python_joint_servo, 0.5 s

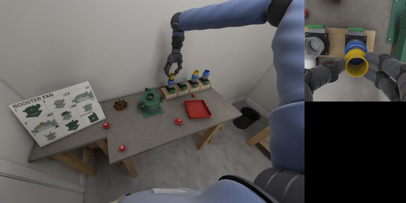R joints 112 35 -122 84 -72 20 37, 884 -298 1025, 0 2 -100, -20 98 2, 28, tips 0 -26 175, 15 25 177, -15 25 178. Torso joints 720. Base. Camera 137 -19 1535, 68 -11 -73, -16 -99 0
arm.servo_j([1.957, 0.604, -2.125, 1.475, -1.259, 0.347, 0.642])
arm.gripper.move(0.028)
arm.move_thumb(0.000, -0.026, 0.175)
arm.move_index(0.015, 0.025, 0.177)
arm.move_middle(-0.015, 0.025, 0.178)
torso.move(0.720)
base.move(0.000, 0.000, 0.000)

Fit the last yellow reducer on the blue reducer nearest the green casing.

arm.servo_j([1.940, 0.609, -2.121, 1.475, -1.245, 0.339, 0.643])
arm.gripper.move(0.013)
arm.move_thumb(0.000, -0.009, 0.169)
arm.move_index(0.015, 0.012, 0.173)
arm.move_middle(-0.015, 0.010, 0.173)
